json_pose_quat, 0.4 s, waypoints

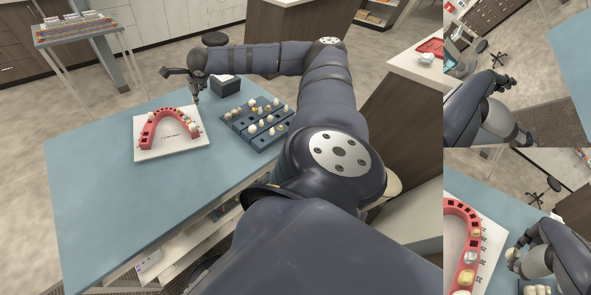R 543 -458 126, -1 0 -100, 81 -59 -1, 6, tips 15 33 125, 15 63 125, 6 45 63, -10 42 56, -22 42 51. L 460 240 311, 0 0 -100, -100 0 0, 96, tips 15 12 123, 21 -106 124, 4 -106 125, -13 -107 122, -28 -104 102. Base. Head -52 52. Camera 97 -59 567, 38 -48 -79, -78 -62 0
{"right": {"position": [0.543, -0.458, 0.126], "rotation": [0.004, -0.892, -0.452, 0.002], "gripper": 0.006, "thumb": [0.015, 0.033, 0.125], "index": [0.015, 0.063, 0.125], "middle": [0.006, 0.045, 0.063], "ring": [-0.010, 0.042, 0.056], "little": [-0.022, 0.042, 0.051]}, "left": {"position": [0.460, 0.240, 0.311], "rotation": [0.000, -0.707, 0.707, 0.000], "gripper": 0.096, "thumb": [0.015, 0.012, 0.123], "index": [0.021, -0.106, 0.124], "middle": [0.004, -0.106, 0.125], "ring": [-0.013, -0.107, 0.122], "little": [-0.028, -0.104, 0.102]}, "base": [0.000, 0.000, 0.000], "head": [-0.901, 0.906]}

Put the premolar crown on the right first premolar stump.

{"right": {"position": [0.601, -0.420, 0.119], "rotation": [0.001, -0.781, -0.624, 0.000], "gripper": 0.000, "thumb": [0.016, 0.046, 0.120], "index": [0.017, 0.050, 0.121]}}
